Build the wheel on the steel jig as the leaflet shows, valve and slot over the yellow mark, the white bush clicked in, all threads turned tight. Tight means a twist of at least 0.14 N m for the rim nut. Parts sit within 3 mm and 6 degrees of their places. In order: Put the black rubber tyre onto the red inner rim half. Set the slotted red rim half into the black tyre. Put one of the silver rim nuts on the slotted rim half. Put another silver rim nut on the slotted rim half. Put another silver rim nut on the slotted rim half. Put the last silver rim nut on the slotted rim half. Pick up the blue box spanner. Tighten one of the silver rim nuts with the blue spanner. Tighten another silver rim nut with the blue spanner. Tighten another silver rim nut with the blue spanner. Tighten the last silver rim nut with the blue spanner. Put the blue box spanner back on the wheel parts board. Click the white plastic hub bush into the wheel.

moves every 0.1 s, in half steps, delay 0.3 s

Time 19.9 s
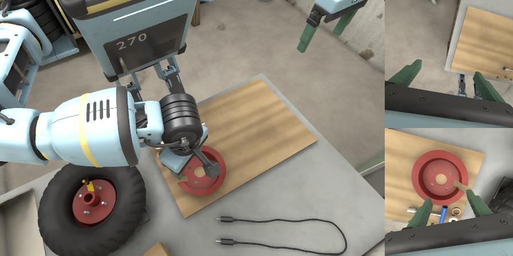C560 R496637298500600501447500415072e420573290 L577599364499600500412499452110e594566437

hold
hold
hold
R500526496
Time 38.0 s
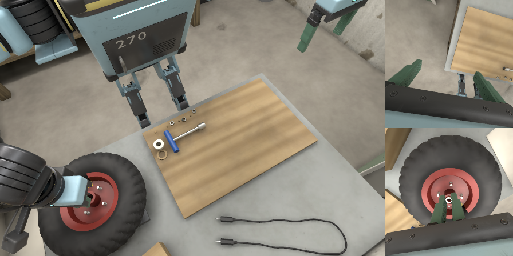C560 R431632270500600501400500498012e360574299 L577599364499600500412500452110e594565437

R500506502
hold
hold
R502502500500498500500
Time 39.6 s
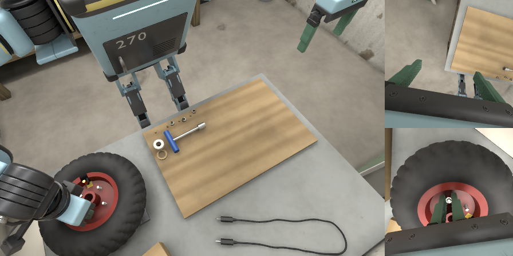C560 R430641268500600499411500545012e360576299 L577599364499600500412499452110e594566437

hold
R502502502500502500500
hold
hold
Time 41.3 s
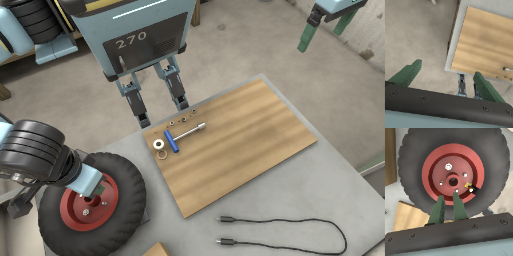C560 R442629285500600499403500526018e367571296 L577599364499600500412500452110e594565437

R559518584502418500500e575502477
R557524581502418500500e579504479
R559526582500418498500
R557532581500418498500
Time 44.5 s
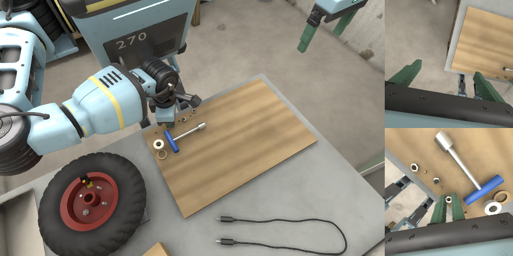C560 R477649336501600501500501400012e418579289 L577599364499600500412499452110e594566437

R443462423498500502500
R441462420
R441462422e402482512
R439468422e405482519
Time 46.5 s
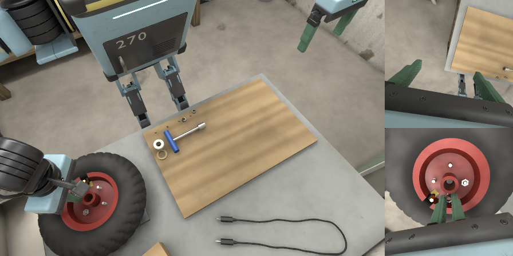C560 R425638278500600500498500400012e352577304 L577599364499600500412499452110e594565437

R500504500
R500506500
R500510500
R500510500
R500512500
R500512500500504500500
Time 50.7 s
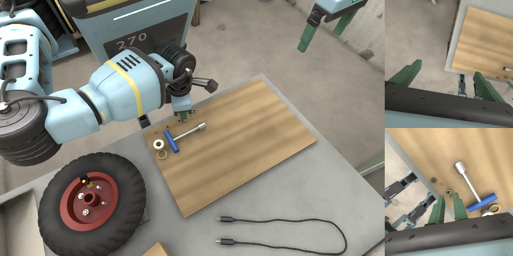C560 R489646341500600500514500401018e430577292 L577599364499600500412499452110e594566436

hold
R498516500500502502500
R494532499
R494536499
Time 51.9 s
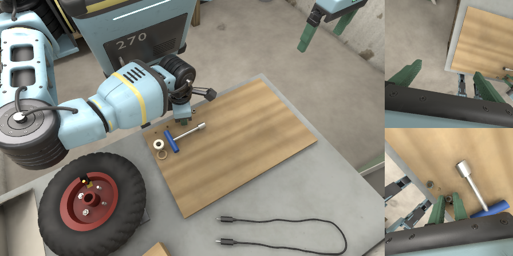C560 R487654340500600500513500401018e430582292 L577599364499600500412499452110e594566436

hold
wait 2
R497474496
R491448489
R472444466e453460488
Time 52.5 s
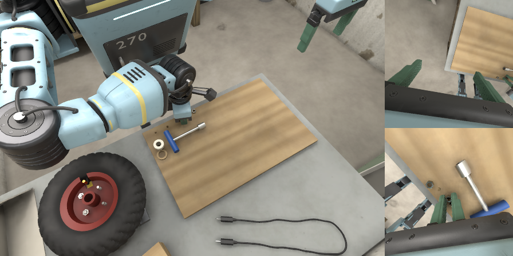C560 R487654340500600500513500401012e430582292 L577599364499600500412499452110e594566436

R452456444e423464483
R440462430
R435466424
R435466422
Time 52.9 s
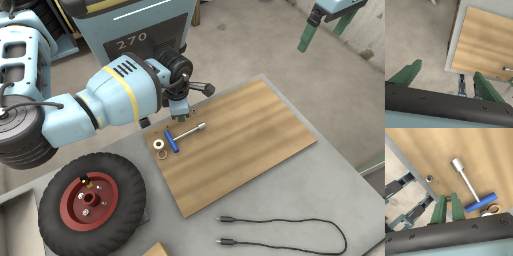C560 R483645335500600500513500401012e420575290 L577599364499600500412499452110e594565437

R435466422498502500500
R435468422e400482510
R435470420
R437474416
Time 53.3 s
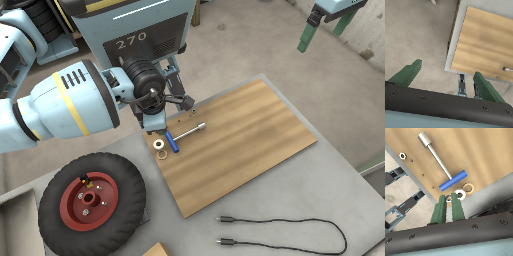C560 R469637319500600501513501401012e397572288 L577599364499600500412499452110e594566437

R440482414
R444486411498500502500
R446492409
R447496405
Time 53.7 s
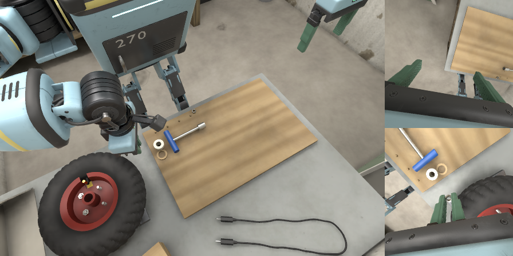C560 R456631302501600501512501401012e377571292 L577599364499600500412499452110e594565437

R450502409
R462518429e481506508
R477534453e492506503
R490538479
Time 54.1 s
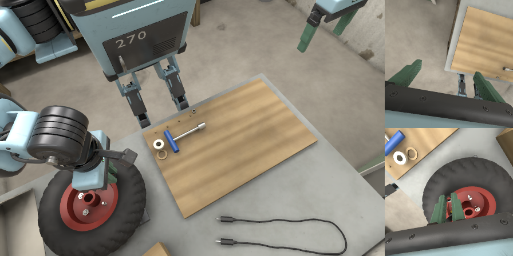C560 R444630282500600501512501401012e367573295 L577599364499600500412499452110e594565437

R497530494
R500520500
hold
hold
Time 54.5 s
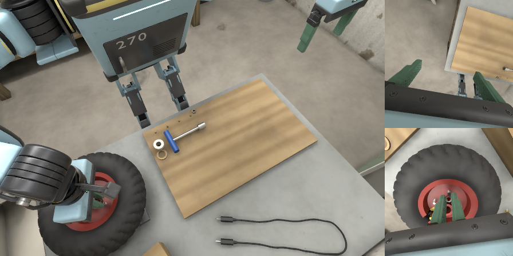C560 R439636274500600500512500401012e366575296 L577599364499600500412499452110e594566437

hold
R500502500
R500506500
R500510500
R500512500498500498500
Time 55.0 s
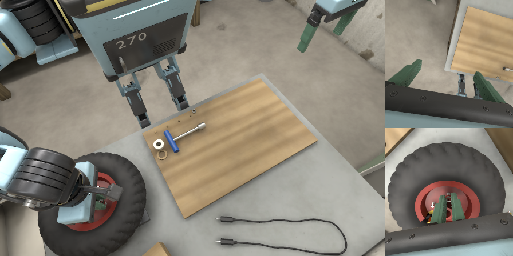C560 R439638274500600500512500401012e366576296 L577599364499600500412499452110e594566437

R500512500
R500510502500504500500
R500506500502530500500
R500502500502560500500
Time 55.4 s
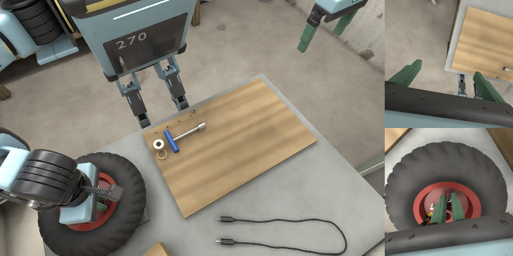C560 R439640274501600499512499401012e366577296 L577599364499600500412499452110e594566437

R500502500500574500500
R500502500500574500500e500496500
R500502502502574500500
R500502502502570500500
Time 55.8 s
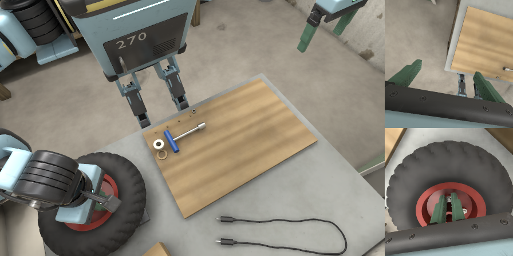C560 R439641274500600500476500403012e366577296 L577599364499600500412499452110e594566437

R500502500502544500500
hold
R500502500500502500500
hold
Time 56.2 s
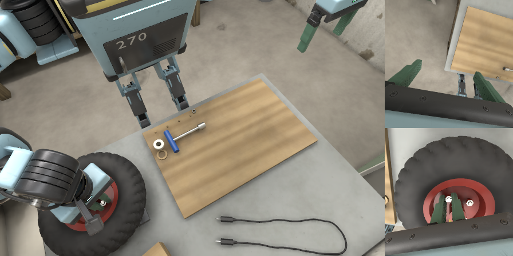C560 R439641274500600499435499424012e366577296 L577599364499600500412499452110e594566437

hold
R500502500500500500510
R500502500500500500506
R500494500
R500464500
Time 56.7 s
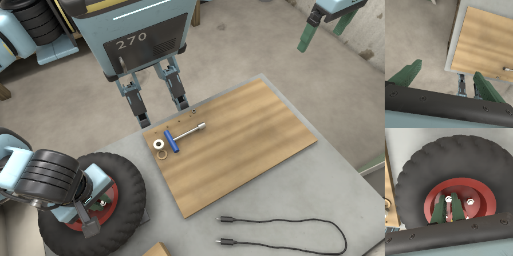C560 R439641274500600499434499425013e366577296 L577599364499600500412499452110e594566437

R503436504500498500500e496474503
R517440524500490500500e508470499
R537462547500482500500
R552484567500474500500
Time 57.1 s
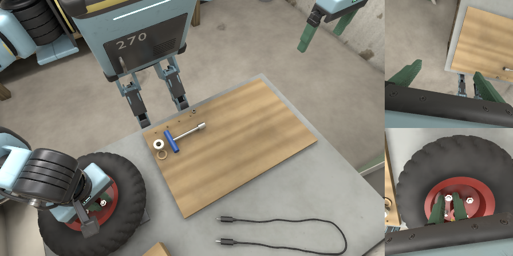C560 R439636274500600499434500425018e366574296 L577599364499600500412499452110e594566436

R559496578502470500500
R561504582502470500500
R561508580500470500500e561490481
R563512580500470500500e567488482
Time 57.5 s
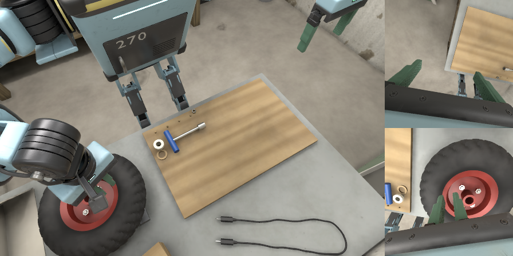C560 R448629285500600499446499416018e373571293 L577599364499600500412500452110e594565437

R563514580500468500500
R561520580502468498500
R559524580502470498500
R559524580500470500500
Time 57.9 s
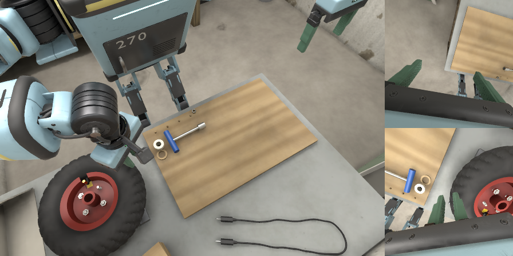C560 R461631302500600499466499406018e388570289 L577599364499600500412500452110e594565437

R561524580500468500500e597504499
R561524580500468500500e598506506
R561524580500470498500e597512512
R561524578502470498500e596514520
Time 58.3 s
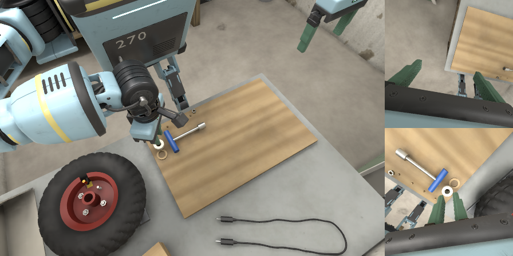C560 R474636319500600499489499401018e407572288 L577599364499600500412500452110e594565437

R559526578502468500500
R559524578500468500500
R556524575500472498500
R535514546500484498500
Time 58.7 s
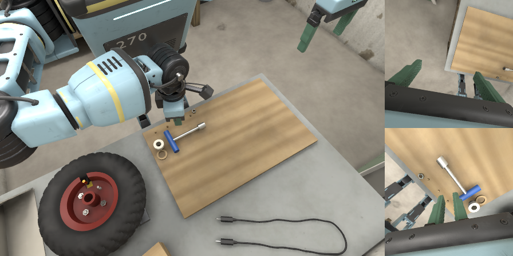C560 R488641336500600500512500401018e429575292 L577599364499600500412500452110e594565437

hold
R500500498
hold
R500502500500498500500
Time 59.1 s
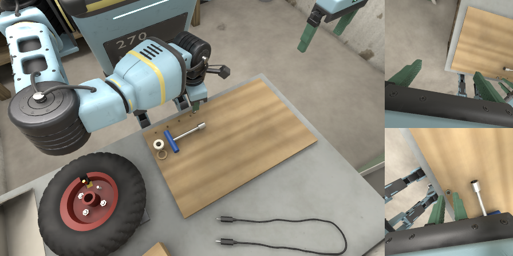C560 R497645349500600500529500404018e441578297 L577599364499600500412499452110e594565437

R498516500
R494532497500498500500
R492536497
R494530497500498500500
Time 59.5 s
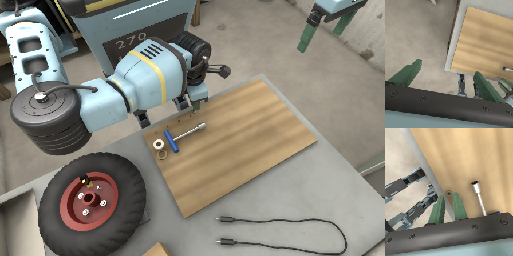C560 R497646348500600500529500404018e441578297 L577599364499600500412499452110e594565437

R496524500500498500500
R500518500
R500510500
R500504500
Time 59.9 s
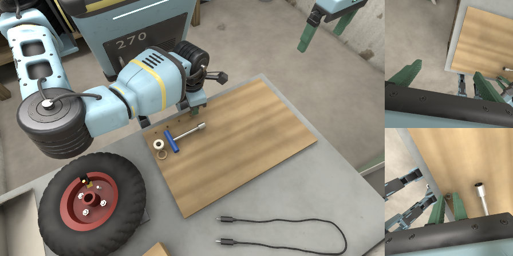C560 R496653348500600500531500405018e440583297 L577599364499600500412499452110e594565437

R500502500500500500482
hold
hold
hold
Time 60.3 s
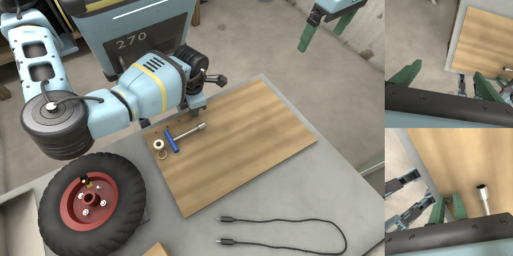C560 R496654348500600500531500405018e440583297 L577599364499600500412499452110e594565437

hold
hold
R496476498e496478498 L466516484500520500460
R491450491500502500500 L429530469500538500460
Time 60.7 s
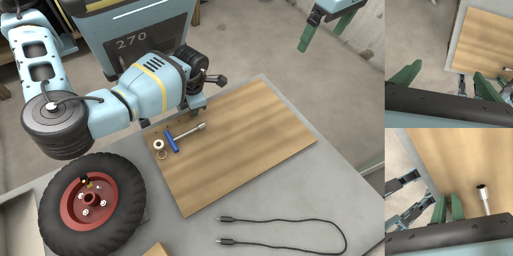C560 R496654348500600500531500405012e440583297 L577599364499600500412499452110e594565437

R474446469500520500500 L412536463500546500460
R454460448502538500500 L414536462500548500460e495490439
R441468435502548500500 L414538462500548500460e492490433
R438472428500550502500 L414536464500546500473e490494430
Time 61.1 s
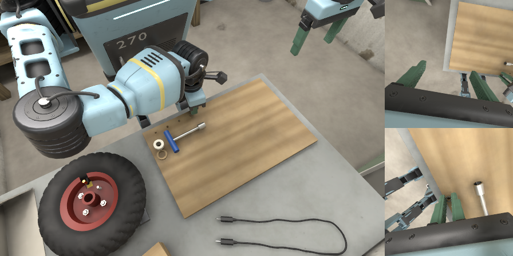C560 R494648346501600500529500404012e436578295 L567603360499600500405499468078e594565429

R436474426500552502500 L415538466500546500500e487500426
R434474426500552502500 L416536464500546500500e481504419
R435474424500552500500 L416536464500546500500e476504417
R435474424500552500500 L414536464500548502500e471506418
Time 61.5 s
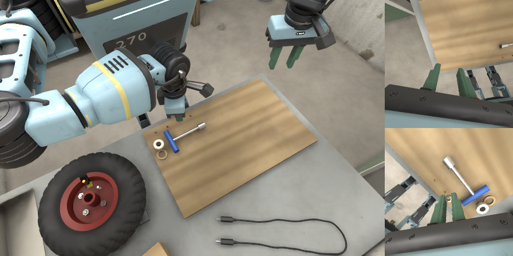C560 R482641332501600500493500400012e416574289 L549611352500600501400500503030e592564413

R434474426500552502500 L416538464498548502500e464508417
R434474426500552502500 L416538464500546500500
R434476426500550502500 L416536464500546500500
R432482425500550500500e415496522 L414538464500546502500
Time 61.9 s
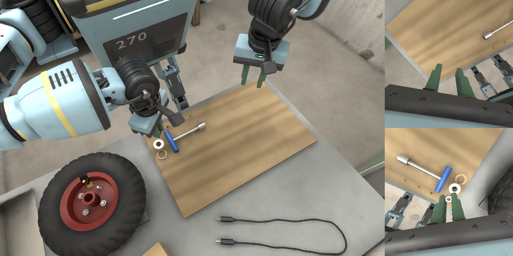C560 R467635316501600500456500410012e393571288 L530619344500600501407500538030e585565395

R428486429500552500500e418498527 L416536462498546500500
R426492431500552500500e422506529 L416536464498546500500
R426496431500552502500e428508530 L415536466500546500500
R427502435500548502500e434512530 L421534466500544500500
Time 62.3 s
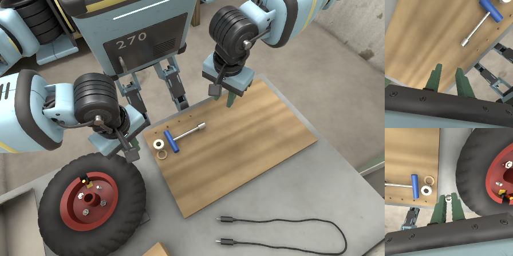C560 R453631300501600500425501433012e374570293 L512628337500600501426499567030e574569377

R445518451498536500500e457510523 L450520478498528502500
R467536472500522500500e474516513
R487536488500510500500 L502500500
R497530496 L504500500500500500500
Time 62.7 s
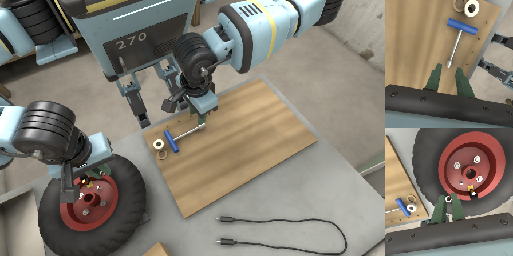C560 R437630286500600500406500465012e360573299 L495635329500600501451500587030e562573365

R500516500 L500500500
R500506500
hold
hold
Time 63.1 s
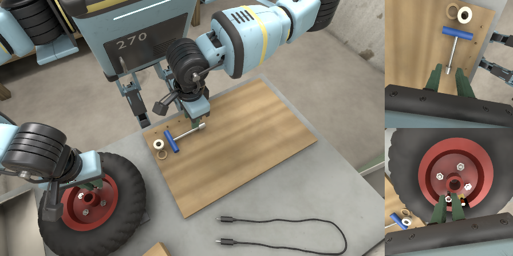C560 R434637284500600500404500471012e359575299 L494635329500600500453500588030e562573365

hold
R500504500
R500506502500502502500
R500510502
R502510500
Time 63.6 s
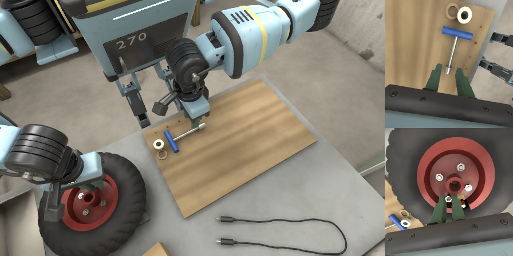C560 R434638284500600500404500471012e359575299 L494635329500600500453500588030e562573365

R500512500
R500514502500504498500
R500508502500530498500
R502502502500558500500
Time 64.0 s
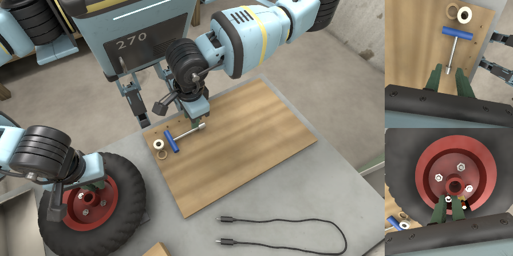C560 R434640284499600500404499472012e360576299 L494635329500600500453500588030e562573365

R502502502502572500500
R502502502502576500500e502498498
R502500500502576500500
R502500500502570498500
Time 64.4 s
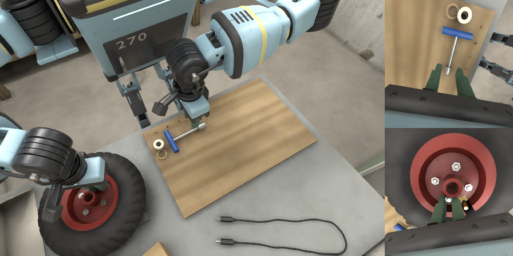C560 R434641284500600499400500500012e359577299 L494635329500600500453500588030e562573365

R502500502502546498500
hold
hold
hold
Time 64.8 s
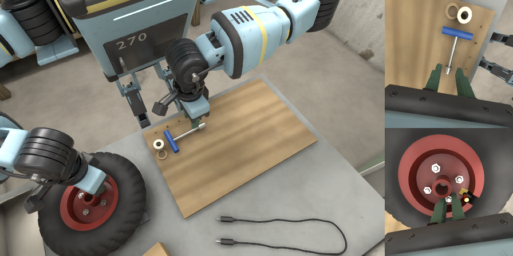C560 R435641284500600500413500550012e360577299 L494635329500600500453500588030e562573365

R502500502500500500510
R502500502500500500506
hold
hold
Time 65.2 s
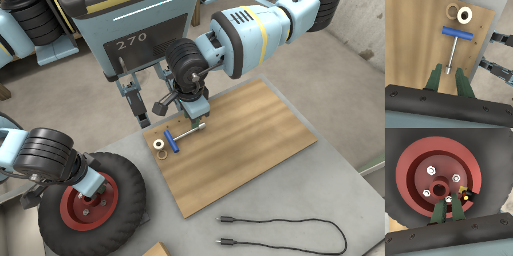C560 R435641284500600500415500553012e360577299 L494635329500600500453500588030e562573365

R498482498 L500518502
R498448498e498476504 L499550506
R500422500e495466505 L501570510
R500414500 L501568508
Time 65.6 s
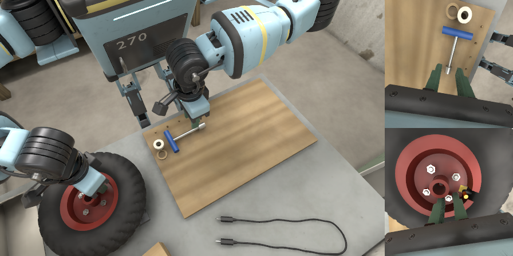C560 R435641284499600500415500553018e360577299 L494635329500600500453500588030e562574365

R500434500 L502556504
R500468500 L500542500
L500526500
hold
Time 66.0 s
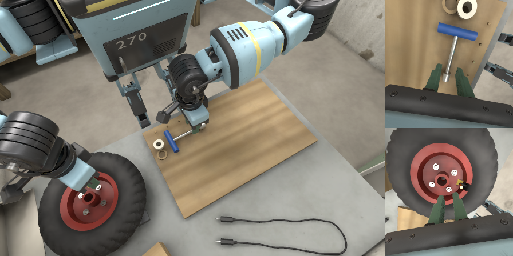C560 R435625284500600499415500553018e359571300 L494649331500600500453500588030e562582365

hold
L500498500500500500470
hold
hold
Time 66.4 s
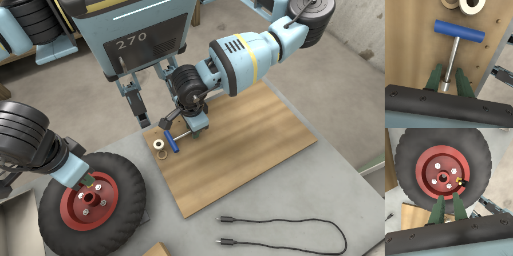C560 R435623284500600500415500553018e359570300 L494654331500600500453500588030e562584365

hold
hold
hold
L498468500e500474500
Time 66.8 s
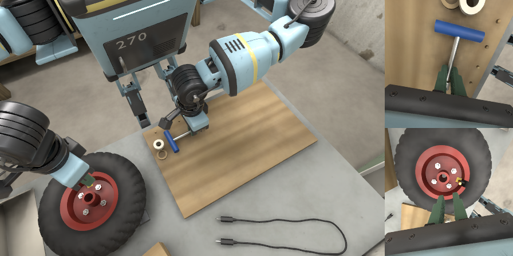C560 R435623284500600500415500553018e359570300 L494654331500600500453500588009e562584365

R506496503500496498532 L498434498498500502500
R532476518504476482500 L499422488492500513500
R562454534508454467500 L500430482487500529500
R578442541509444459500 L501434474479500540500
R581442546507442457500 L502438470476500546500
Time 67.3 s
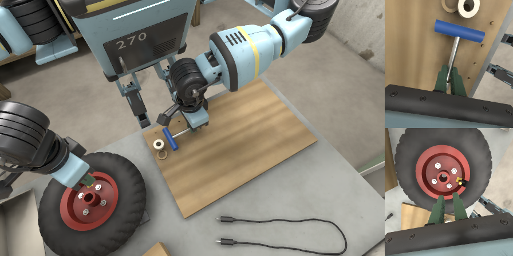C560 R436622285502600500413501550029e359570300 L494645330499600499453501588009e564578367

R581446546505444456500e513500491 L500438468476500548500
R581452546503446454500e517500490 L500434466474498549500
R583456546500450450500e515508492 L502434468474498549500e545530560
R585462546496454445500e515520490 L504438470476500546500
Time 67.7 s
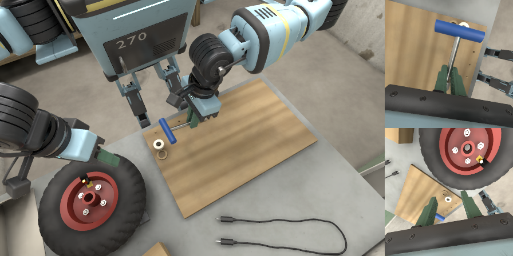C560 R452610294529595512405528513050e362570299 L494631325470594484453500588009e576581378

R585464548495456443500e518524488 L502458480485500528500
R577470545496460447500
R547480528498476466500
R517494508500492486500
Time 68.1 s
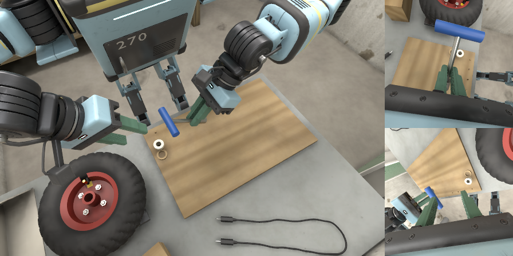C560 R471601304555579527423560479050e365573296 L495617318441575469452499588009e583586388

hold
hold
hold
hold
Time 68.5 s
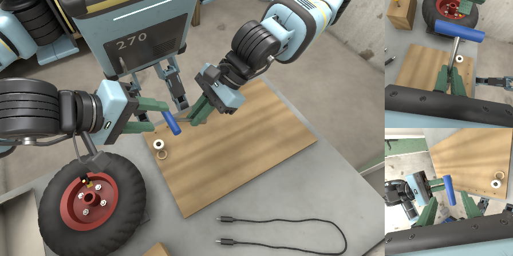C560 R479598309565567535441574468050e368576295 L495617318440573468452499588009e583587388

R511516507
R525532513
R532538516502500500500
R534536518
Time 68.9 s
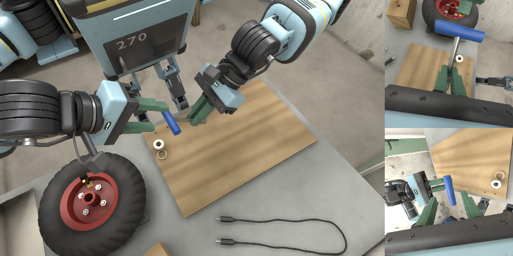C560 R480599309565567535441574468050e368576295 L495617318440574468452499588009e583587388

R536536520
R534536518
R528530515
R521522513
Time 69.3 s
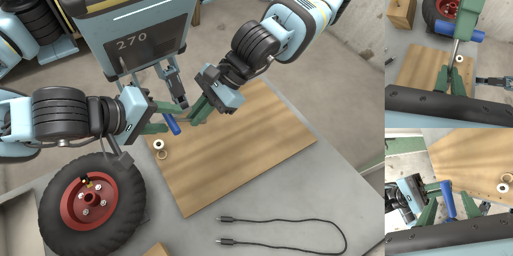C560 R487607313565567536441574469050e375579292 L495617318440574468452499588009e583587388

R509510505
hold
R500500500
R500500500500500500460
